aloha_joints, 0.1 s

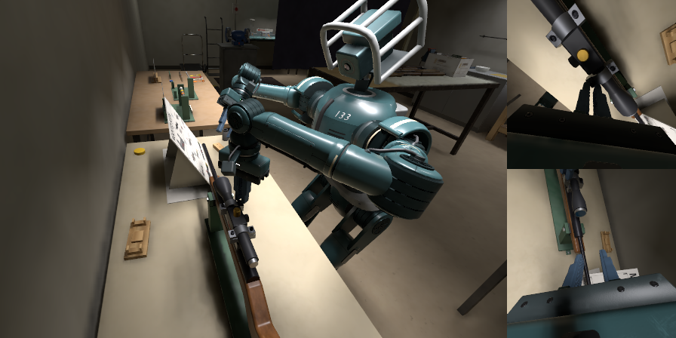R joints 86 46 -62 125 -103 73 -20, 448 -64 297, 51 51 -69, 81 -2 59, 30. L joints 110 41 -95 97 -74 96 94, 467 180 236, 0 0 -100, 61 -79 0, 8. Torso joints 333. Base. Camera 622 625 629, -31 -77 -55, -94 33 7
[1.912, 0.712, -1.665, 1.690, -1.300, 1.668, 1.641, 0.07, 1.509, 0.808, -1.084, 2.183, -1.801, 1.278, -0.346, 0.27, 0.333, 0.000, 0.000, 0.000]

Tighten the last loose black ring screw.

[1.911, 0.716, -1.665, 1.694, -1.309, 1.670, 1.370, 0.00, 1.508, 0.808, -1.085, 2.183, -1.803, 1.276, -0.346, 0.27, 0.333, 0.000, 0.000, 0.000]
